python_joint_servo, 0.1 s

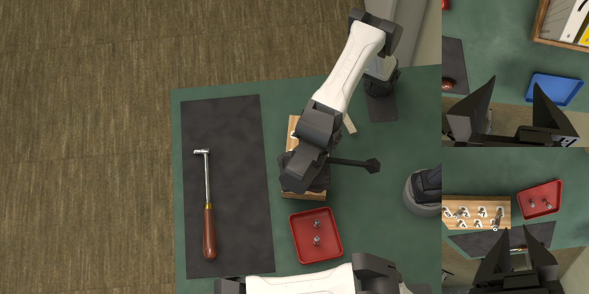R joints 56 18 81 75 98 53, 248 0 130, 18 1 -98, -4 100 0, 30. L joints 1 23 80 76 91 -1, 396 297 104, 1 1 -100, 3 100 1, 75. Camera 363 602 1553, 6 -45 -89, -99 6 -9
right.servo_j([0.982, 0.314, 1.407, 1.311, 1.715, 0.931])
right.gripper.move(0.030)
left.servo_j([0.014, 0.406, 1.397, 1.325, 1.580, -0.012])
left.gripper.move(0.075)

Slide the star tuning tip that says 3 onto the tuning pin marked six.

right.servo_j([0.958, 0.254, 1.429, 1.353, 1.713, 0.908])
